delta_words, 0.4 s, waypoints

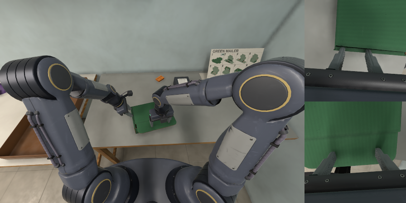R 45 579 303, 1 100 0, 96 -1 27, 88. L -142 631 406, 36 93 10, 27 0 -96, 45. Base. Head 0 52. Camera 721, 0 79 61, 100 0 0

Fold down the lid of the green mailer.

R right 2 down 45 near 4 tipaway 0 L right 9 up 40 away 8 tipnear 4 ccw 4 tipleft 4 open 40 B500500500 E500500
